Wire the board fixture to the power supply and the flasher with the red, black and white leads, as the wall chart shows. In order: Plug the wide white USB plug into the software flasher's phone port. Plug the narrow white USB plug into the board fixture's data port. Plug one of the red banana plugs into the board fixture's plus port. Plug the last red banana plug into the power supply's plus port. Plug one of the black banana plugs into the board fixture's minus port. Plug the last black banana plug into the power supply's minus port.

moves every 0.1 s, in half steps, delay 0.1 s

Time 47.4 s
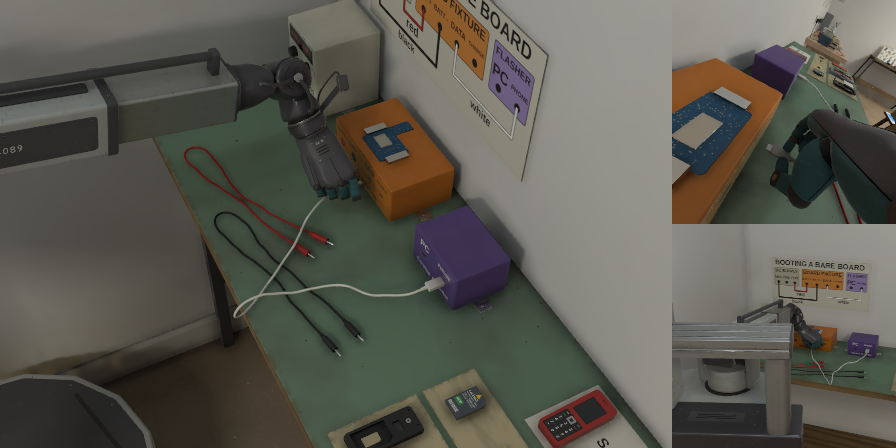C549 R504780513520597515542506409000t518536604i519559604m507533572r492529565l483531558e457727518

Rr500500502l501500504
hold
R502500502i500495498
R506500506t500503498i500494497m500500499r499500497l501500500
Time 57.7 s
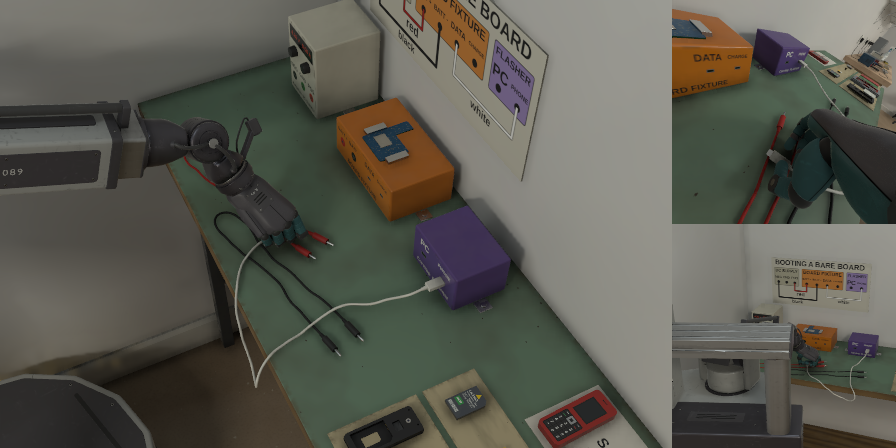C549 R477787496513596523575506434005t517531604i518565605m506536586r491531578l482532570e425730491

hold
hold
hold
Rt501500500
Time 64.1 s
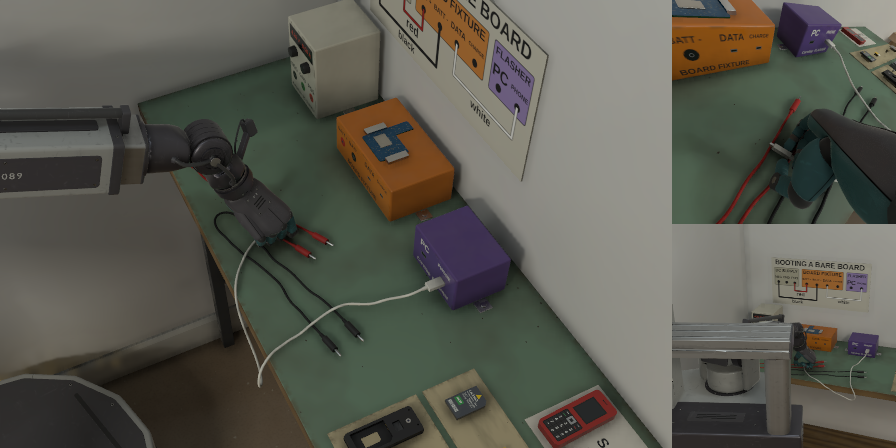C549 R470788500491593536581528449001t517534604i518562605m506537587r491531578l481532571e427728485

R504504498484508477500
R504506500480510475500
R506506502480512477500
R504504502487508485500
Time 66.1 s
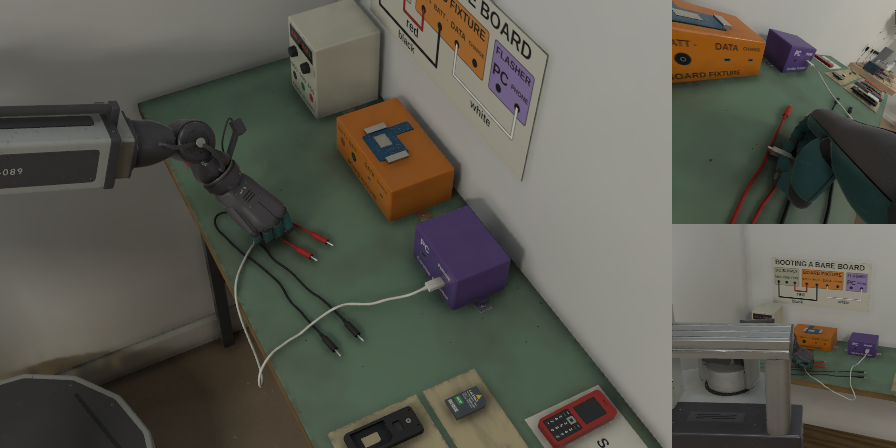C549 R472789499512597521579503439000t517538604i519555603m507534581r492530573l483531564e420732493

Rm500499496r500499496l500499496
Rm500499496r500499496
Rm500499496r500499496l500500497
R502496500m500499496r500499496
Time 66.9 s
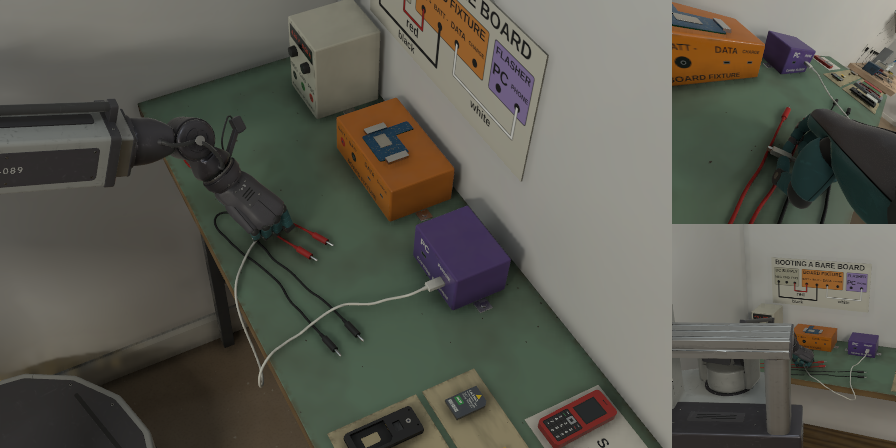C549 R472786499512597521579503439000t517538604i519555603m507532572r492528566l483531557e420729493

R502488502m500501498r500501498l501500500
R504494502
hold
hold
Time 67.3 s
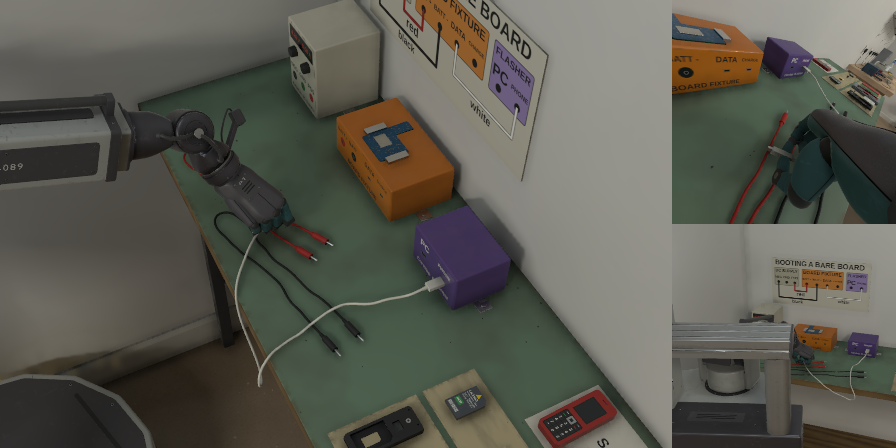C549 R472783499512597521579503439000t517538604i519555603m507533570r492529565l483531556e420728493

hold
R494498523500508502500
R485494545500516504500
R479494562500522504500
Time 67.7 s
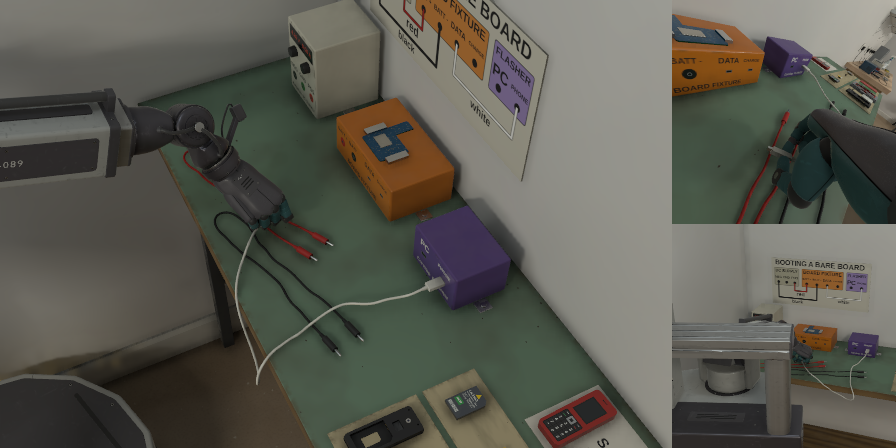C549 R470783504512597521576504435000t517538604i519555603m507533570r492529564l483531556e420727498

R473496568502526504500
R469496571502526504500
R465498569502526504500
R461500567502526506500
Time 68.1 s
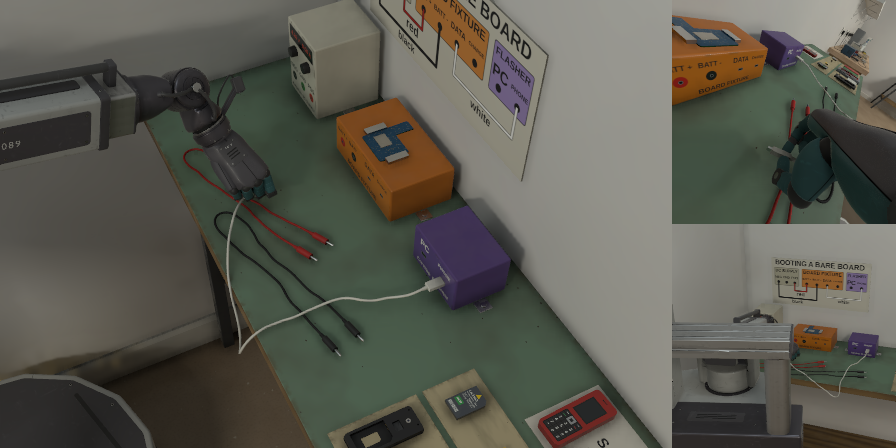C549 R465782518514597520563507422000t517538604i519555603m507533570r492529564l483531556e418726511

R459502565502526506500
R457504563504526506500
R455506562504526504500
R453510562504526504500
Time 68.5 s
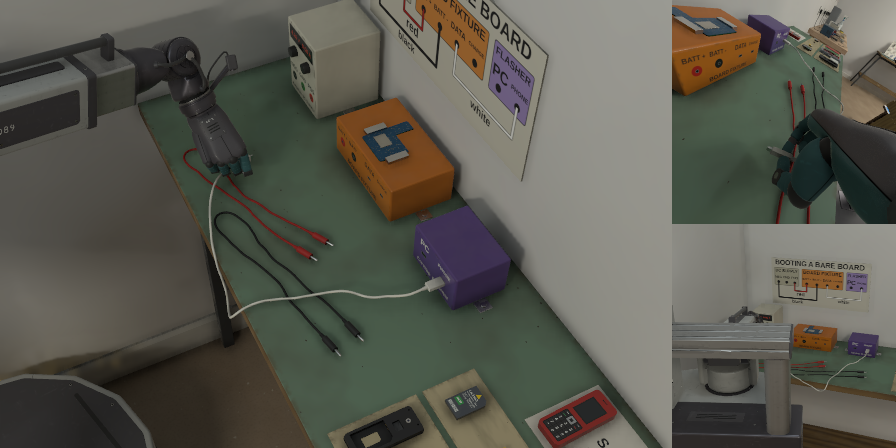C549 R455782532515597519546510412000t517538604i519555603m507533570r492529564l483531556e414726527

R454512558504524506500
R463514543502518504500
R472514530502514504500
R481510517502508504500
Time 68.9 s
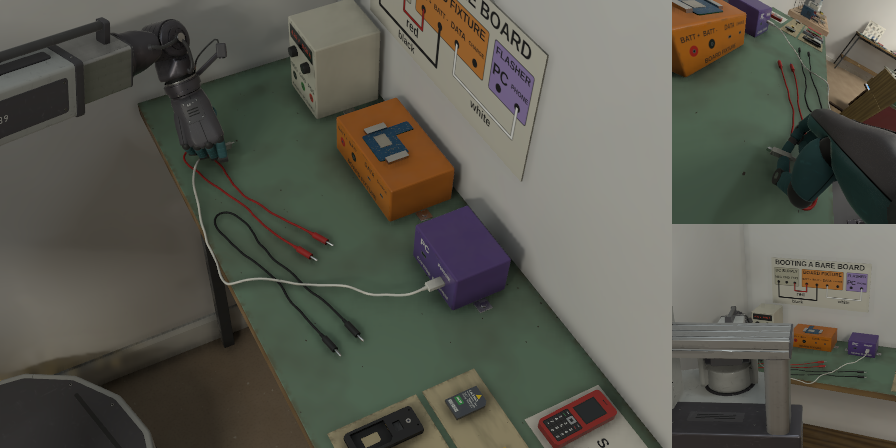C549 R446785543517597518530512406000t517538604i519555603m507533570r492529564l483531556e410728539

R489508509500504502500
R494506504
R498502502502502502500
hold
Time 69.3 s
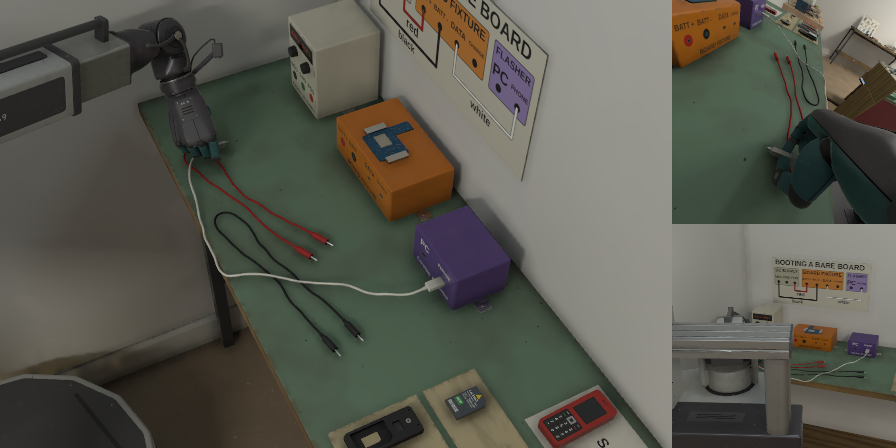C549 R443786545517597518527513405000t517538604i519555603m507533570r492529564l483531556e408729543

hold
hold
R500504502502484502500
R498508502506468504500
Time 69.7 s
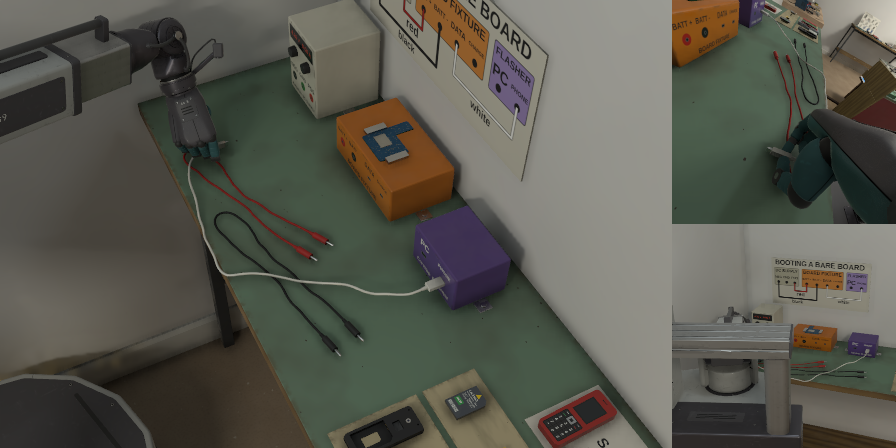C549 R443786545516597519528515405000t517538604i519555603m507533570r492529564l483531556e409729542

R498510498508466503500
R500510498508470503500
R502508500506482502500
R502504500502494500500t501505497i501495497
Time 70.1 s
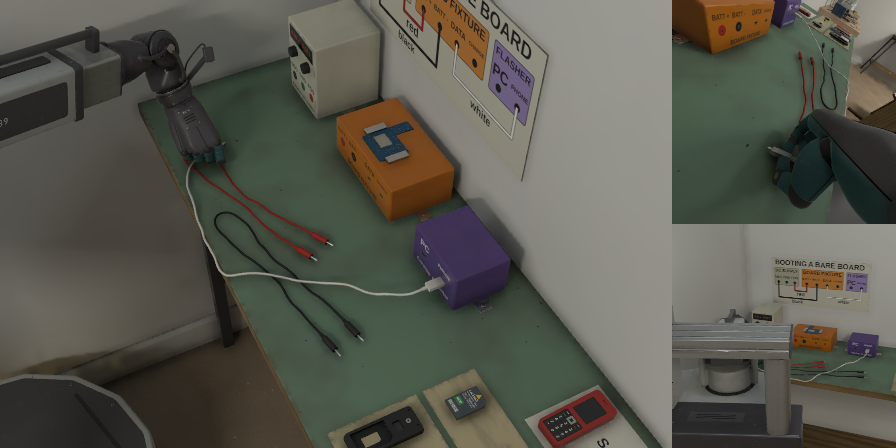C549 R442789546508596528550521416000t517538604i519555603m507533570r492529564l483531556e406729535

R504502498t500502499i500498499
Rt500499500i500501500r500500499
R506498496496496498500r500500499
R508498495490492495500t500499500i500501500r499500500
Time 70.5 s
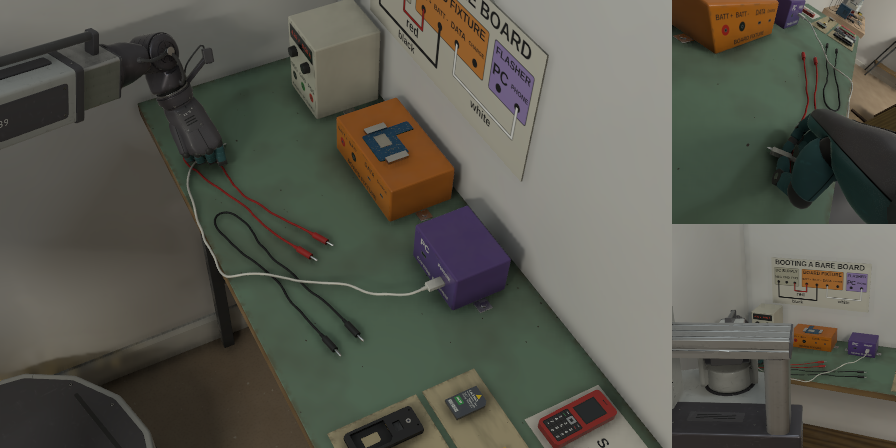C549 R443789545508596527551519416000t517537604i519556603m507533570r492529564l483531556e406730534

R506496496487490491500t500499500i500501500r499500500
R506494494487488491500t500496500i499503501r500501500
R506496494489488493500t500492501i499508501m500500504r500500503l500500503
R504498498494490494500t500490500i498511501m500501505r500501507l499500508
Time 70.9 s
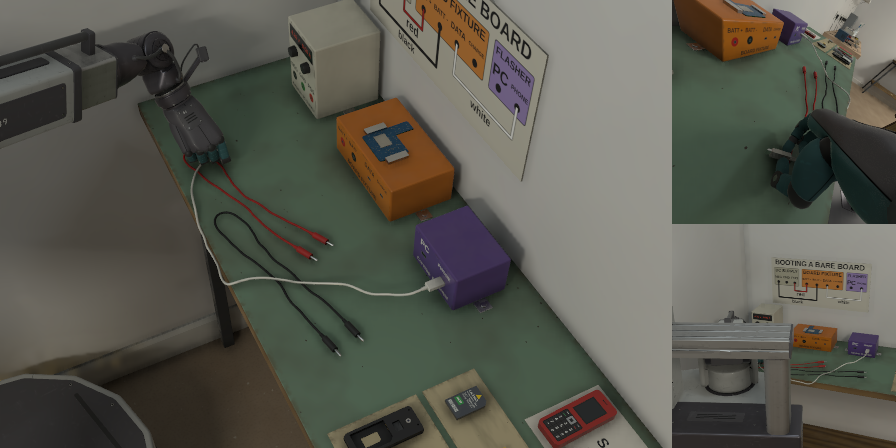C549 R444788544511597519558509419000t517534604i519559604m507533570r492529565l483531556e404730535

Rt500494500i499508501m500502511r499501506l499500506
R502500498t500498499m500501506l499501509
Rm500501504r500501503l500501506
Ri500499500m499501506r500501503l500502504
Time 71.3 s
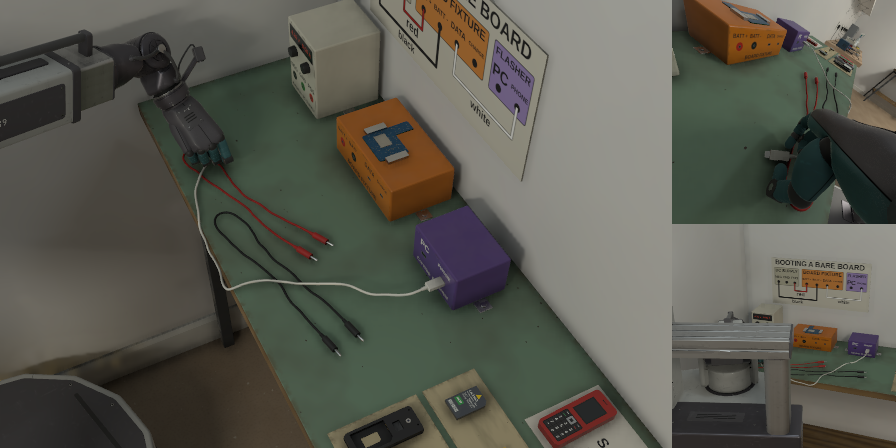C549 R444787543513598518561506421009t517527604i518568605m507534579r492530573l482531566e402731535

Rr500501503l500501502
Rr499501503l500501502
Rm500501503
Rr500500502
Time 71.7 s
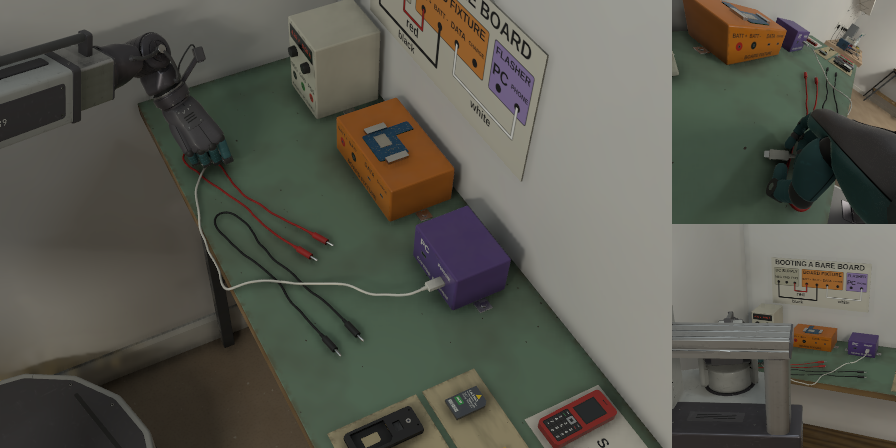C549 R444787543513598518561506421009t517527604i518567605m506535585r491531576l481532568e402731535

Rm500502502l501500501
Rm500501501l501500501
Rl500500502
hold
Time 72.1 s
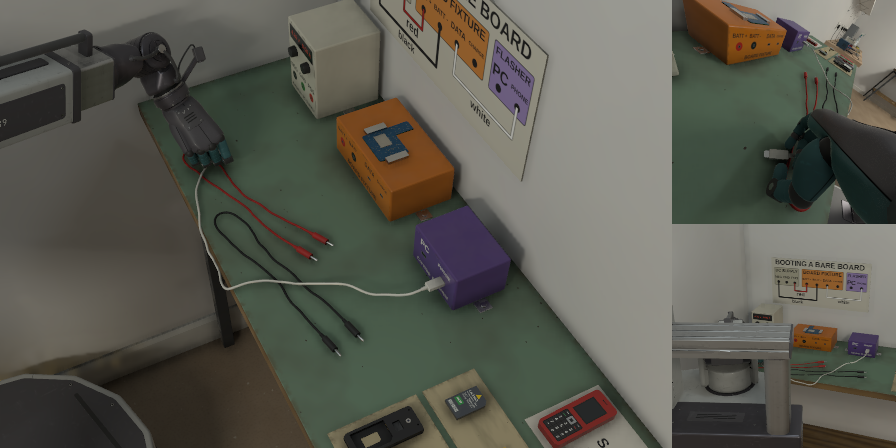C549 R444787543513598518561506421010t517527604i518567605m506536587r491531578l482532569e402731535

Rl500500501
R504500500500492500500t500503500i500498499
R506500500500478500500t500502500r500500499
R508502499500468500500t500501500i500499500
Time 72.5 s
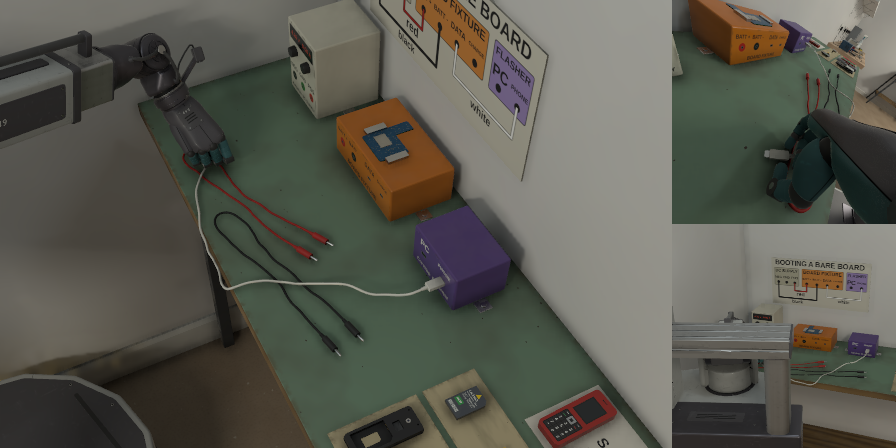C549 R444787543511598519567506426007t517529604i518566605m506536587r491531578l482532570e402731533

R508504497500464500500
R504506498500468500500t501502499i501497499m500500499r500500499l501500499
R502508500500478500500t500502500i500499500m500501500r499500500l500500501
R502510500500488500500i500498499m500500499r500500499l501500500
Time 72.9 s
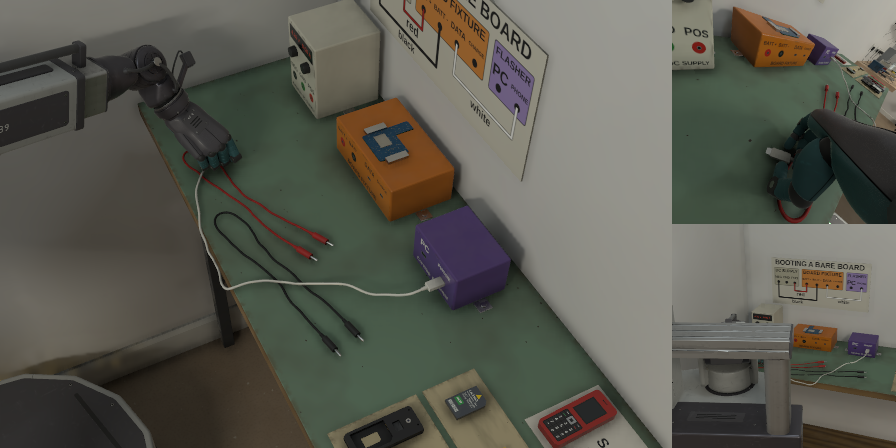C549 R445789543507598520582506443005t517530603i518564604m506536586r491531578l482532570e401731527

R502512500t500500501i499501501m500500501r500500501l500500501
R502514502r501500500
R500512502500500500500i499502503r499500500
Ri499503504r500500499
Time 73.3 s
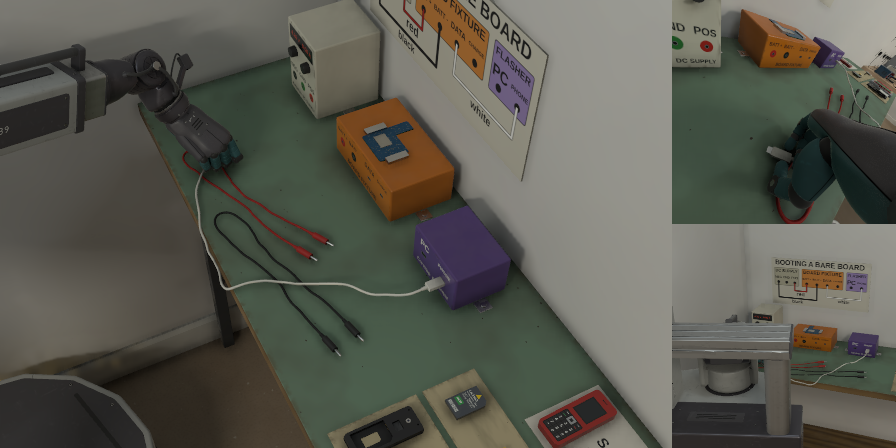C549 R445789543507598520584506445004t517531603i518563603m506536587r492531578l482532570e401732527

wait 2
Rt500503500i500500502
Rt500505500i500497501
hold
Ri500497501
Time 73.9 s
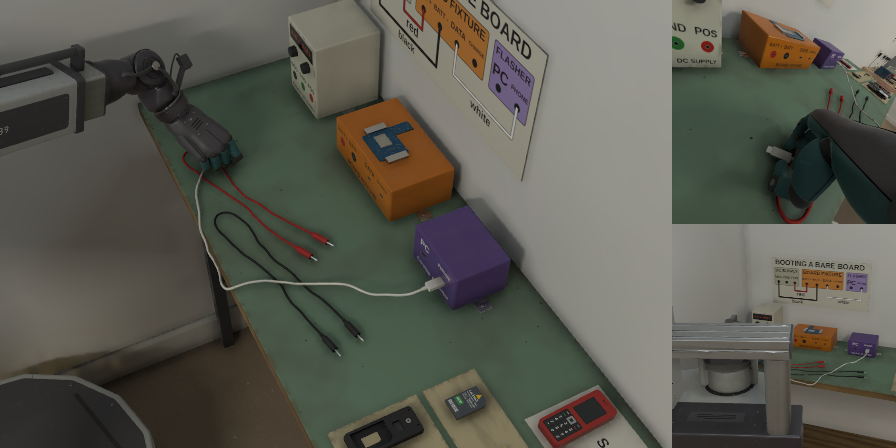C549 R445789543507598520584505446003t518532603i519562603m506536587r492531578l481532570e401732527

Rt500504501i500497501
Ri500500502
R504508500t500501500i500500501m500500499
R504502500t500504499i500497499m500499497r500499497l501500498
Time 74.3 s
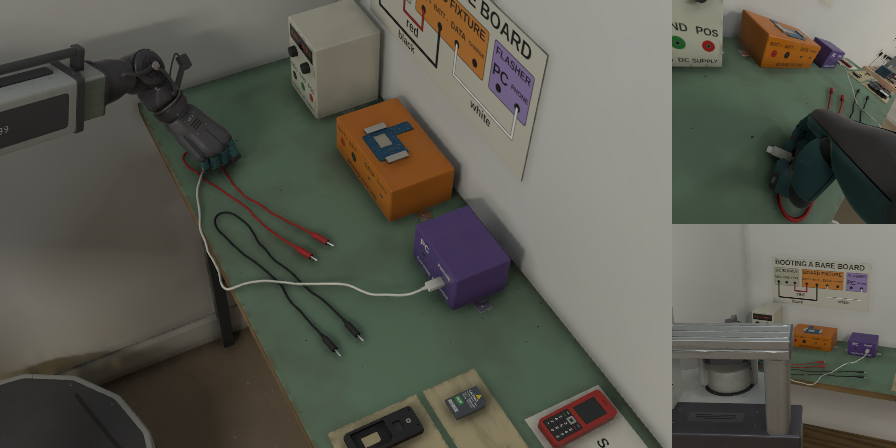C549 R445789543506598520584506446000t518534603i519559603m506536587r492531578l481532570e401732527

R504496500500506500500t501507498i501494498m500498496r500499496l502499496
R502490500500516500500m500498496r500499496
R496488502500522500500t501504498i501496498m500498496r500499496l502500496
R492488505500526500500t500502499i500498499m500498496r500499496l502500496
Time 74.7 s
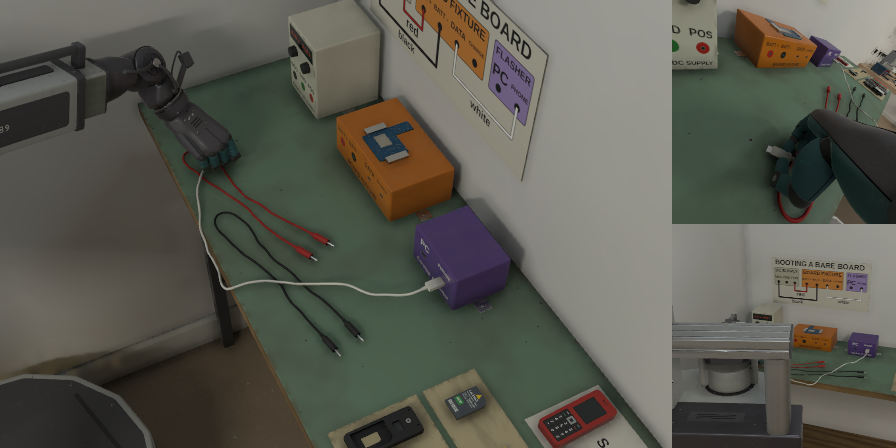C549 R445788543508598520579506439000t518535604i519558604m506534583r492530575l483531567e401730529

R488490505500530500500m500499496r500499496
R484492507500530500500t500503498i501496498m500499496r500499496l501500497
R481496507500530500500m500499496r500499496l500500498
R477498510500530500500t500502498i501496498m500499496r500499496l500500498
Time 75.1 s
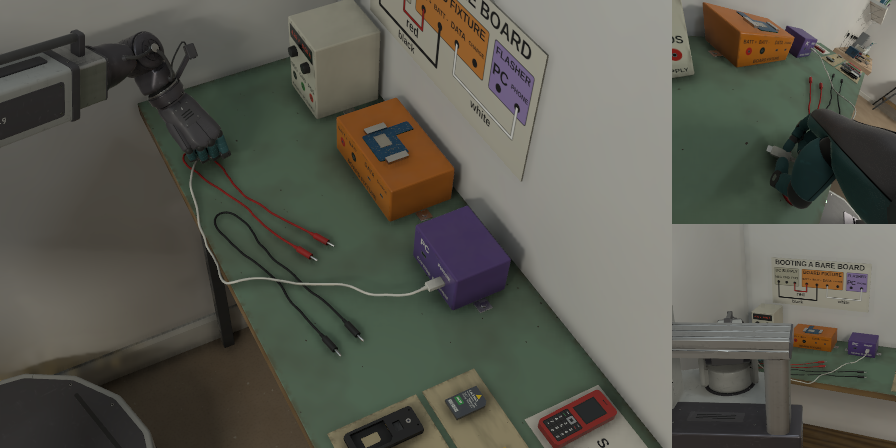C549 R441785544513598518564506423000t518536604i519559604m506533578r492529571l484531562e399729536

R477500510500530500500t500503498i500495497r500500496l500500498
R477502510500530500500m500500497l501500498
R481504509500526500500t500504498i501494497m500500497r500500496l501500498
R486506507500520500500t500505497i501493496m500500497
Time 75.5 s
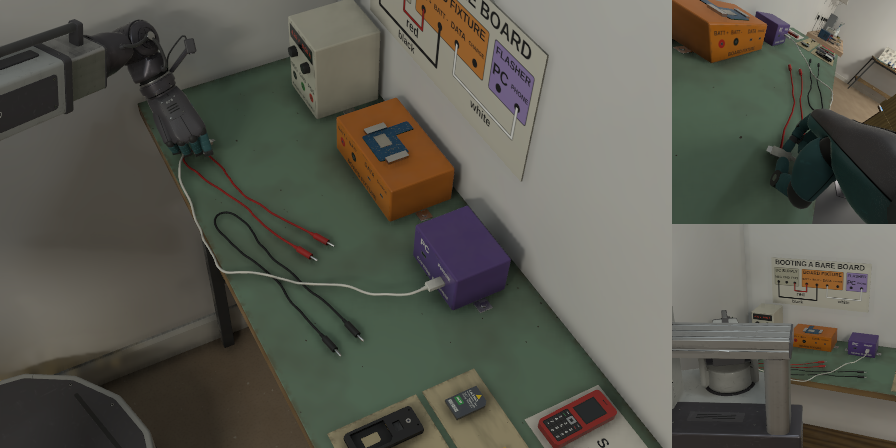C549 R436785546517597515547506412000t518536604i519559604m507532574r492529567l483531559e398729541

R492506505500516500500t500503499i501495498m500500497r500500497l500500499
R498506502500510500500t500501499i500497498m500501500l500500501
R500504500500506502500m500501502r499501500l500500503
R502502500i501497498m500501504r499501501
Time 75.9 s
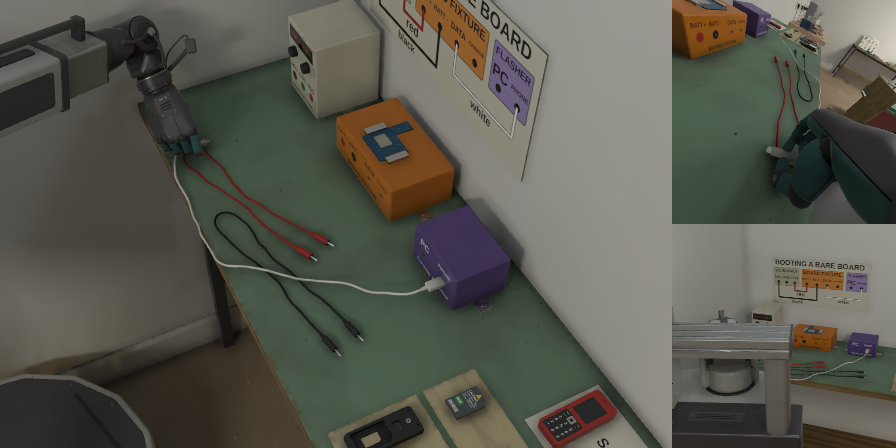C549 R434786547519597513535506407000t517536604i519559604m507532571r492529565l483531558e398731545

Rr499501502l501500503
hold
hold
R502506500
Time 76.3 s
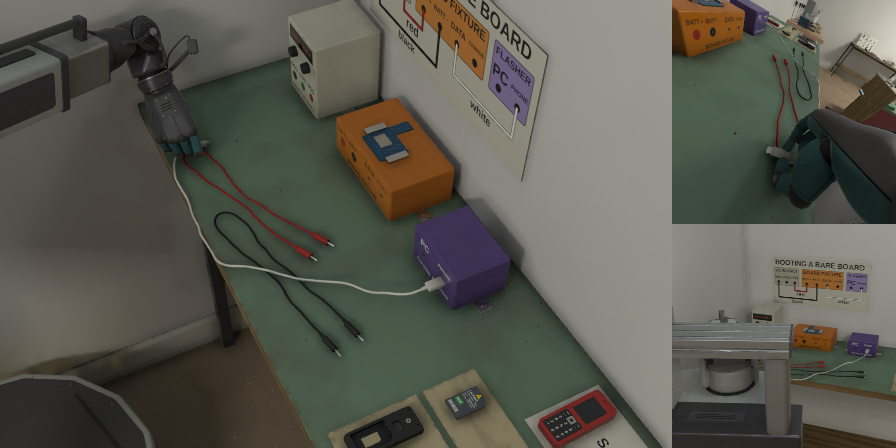C549 R434787547519597513534506406000t517536604i519559604m507533575r492530568l483531560e398731545

R502510500m500500502r500500501l501501503
R502510500
R502510498m500500502
R502510498m500500502
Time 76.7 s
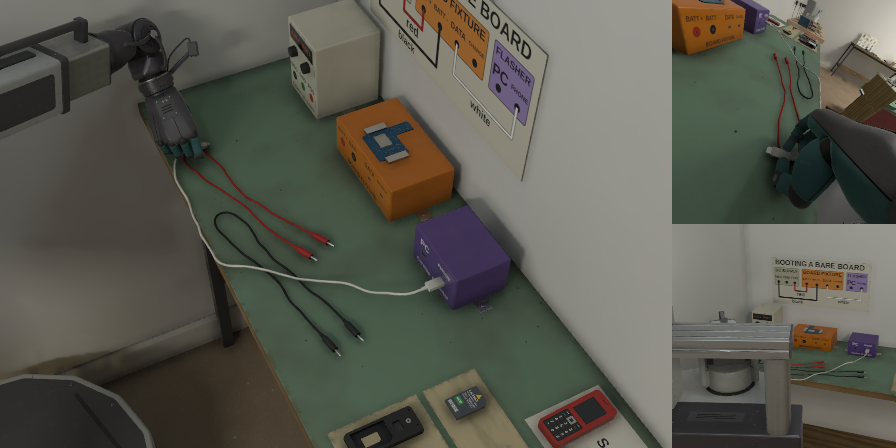C549 R434788547519597513534506406000t517536604i519559604m507533577r492530570l483531562e398732545

R502508500
R500510500
R500512500
hold
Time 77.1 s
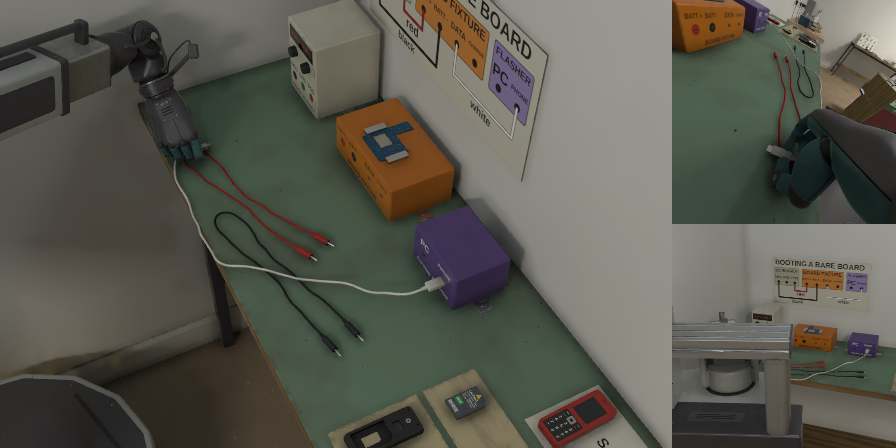C549 R434789547519597513534506406000t518536603i519559603m507533578r492530570l483531562e398733545

hold
hold
hold
hold
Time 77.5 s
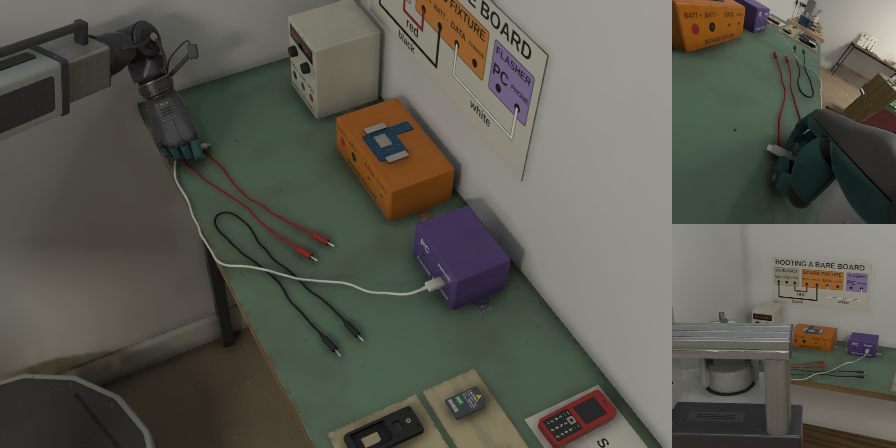C549 R434789547519597513534506406000t518536603i520559602m507533578r492530570l483531562e398733545

hold
hold
hold
hold
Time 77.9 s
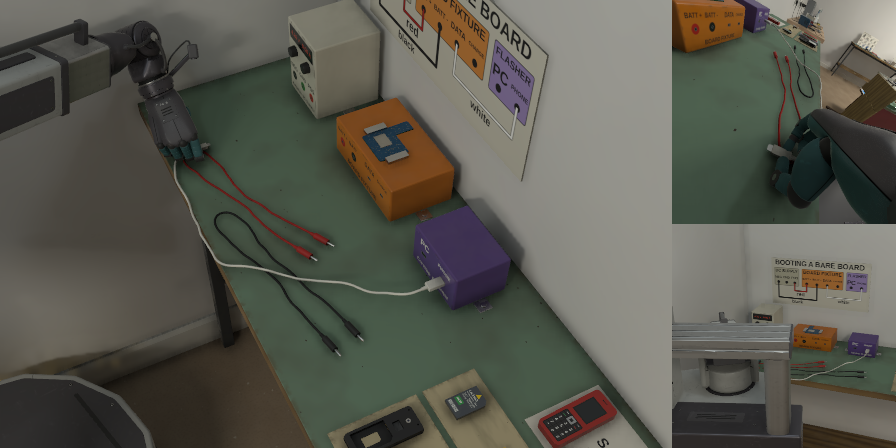C549 R434789547519597513534506406000t518536603i520559602m507533578r492530570l483531562e398733545

hold
hold
hold
hold
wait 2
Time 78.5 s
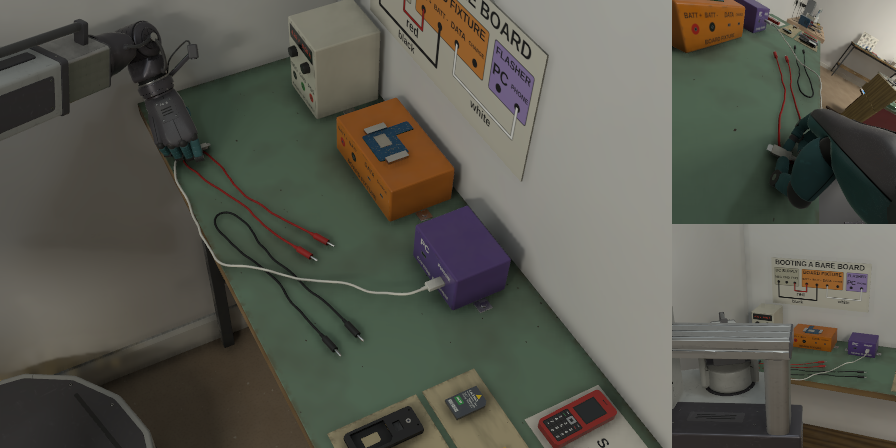C549 R434789547519597513534506406000t518536603i520559602m507533578r492530570l483531562e398733545

Rt500502499i500496499m500500499
R502506500t500504499i500494498m500500497r500500496l501500499
R502502500m500499496r500499496l501500497
R502496502i501494498m500499496l501500497
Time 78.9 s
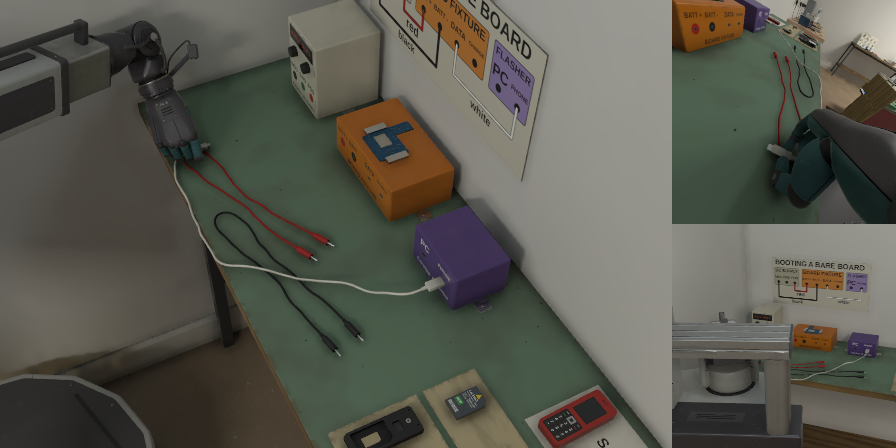C549 R434789547519597513534506406000t518536603i519559602m507533577r492530570l483531562e398733545

R504488500m500499496r500500496l500500497
R514476495r500500496
R529464490500502500500t500501499i501496498m500500497
R554460476m500501501r499500499l501500502
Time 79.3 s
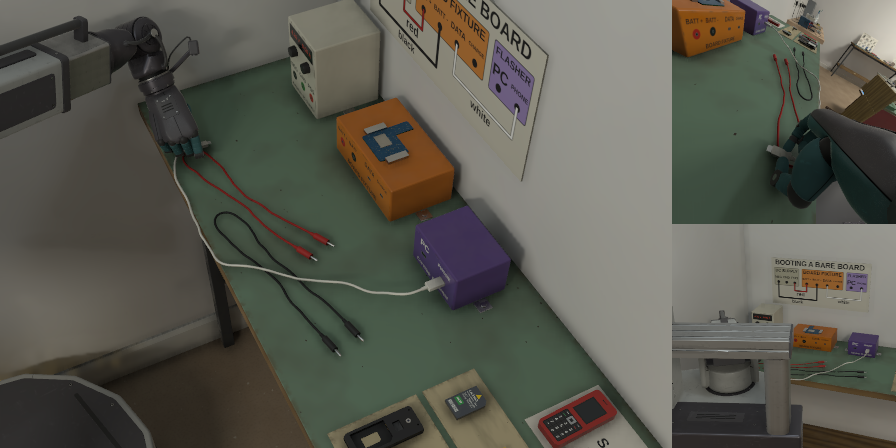C549 R435786547519597513534506406000t518536604i519559604m507532572r492529566l483531558e399730545

R575462460m500501503r499500501l501500503
R587470451l501500504
R588482447t500502499l501500502
R588490445t500503498i501495497m500500499r500500498
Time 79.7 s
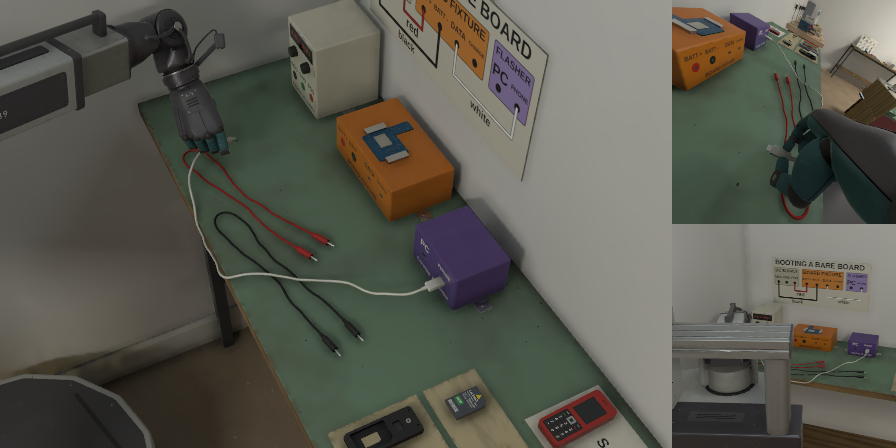C549 R450778539518597513533506406000t518536604i519559604m507533574r492529567l483531559e412723539

R590494443500502498500t500504498i501494497m500500498r500500497l501500499
R590498443m500500497l501500498
R590502445t500505497i501493496m500500497r500500496
R590504449
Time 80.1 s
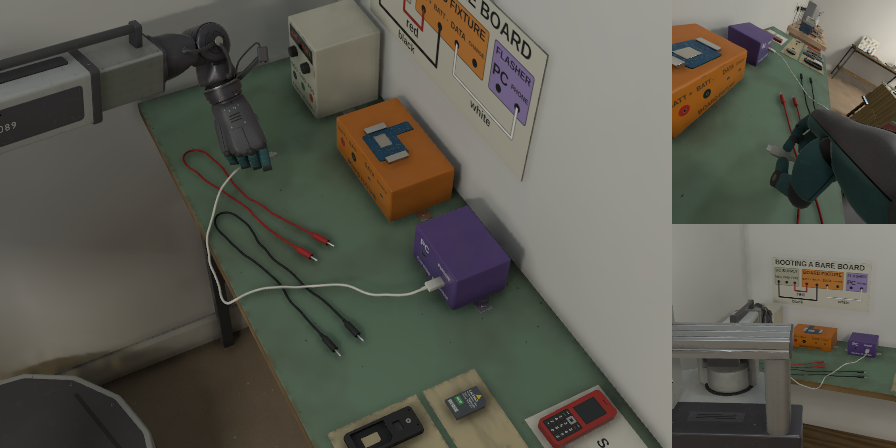C549 R469776526518597513533506406000t518536604i519559604m507533573r492529566l483531558e428722529

R593508453
R597512461
R596516467
R577516480
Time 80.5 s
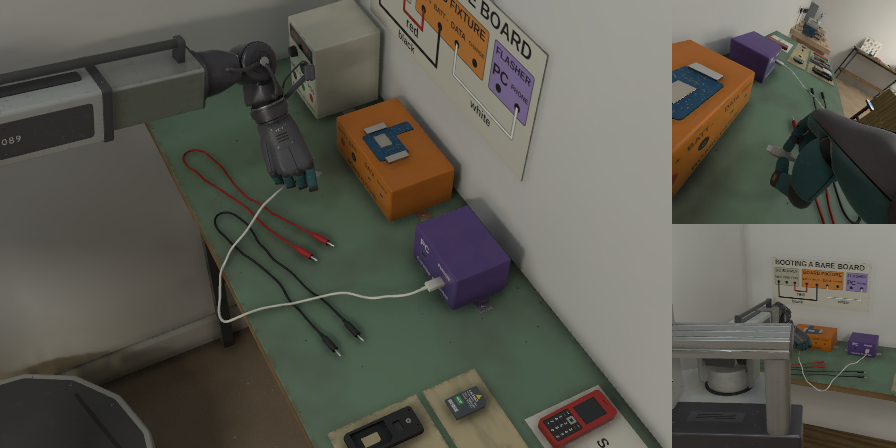C549 R490777515518597513533506406000t518536604i519559603m507533571r492529564l483531557e447724521

R552514494
R532510502
R520508502t500504498i501495497m500500499l501500500
R512506501t500502499i500496498m500499500
